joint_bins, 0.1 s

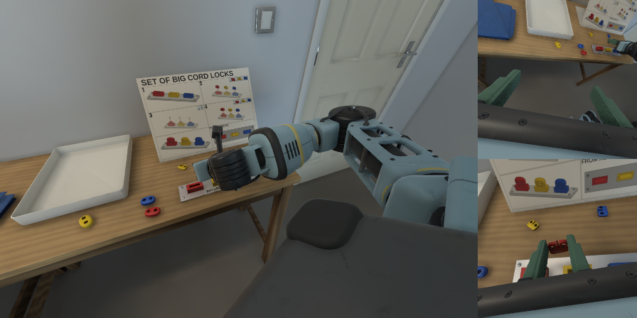R joints 110 58 -89 130 -157 88 92, 559 -288 859, 78 -25 -57, -30 -96 1, 30. L joints 82 62 2 118 -77 96 12, 455 322 1090, 48 -59 -65, -65 -74 19, 110. Torso joints 315. Base. Head -46 40. Camera 202 -61 1225, 53 -55 -64, -72 -70 0

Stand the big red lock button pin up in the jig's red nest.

132 123 119 129 122 133 136 0 128 128 128 128 128 128 128 255 128 128 128 128 128 128
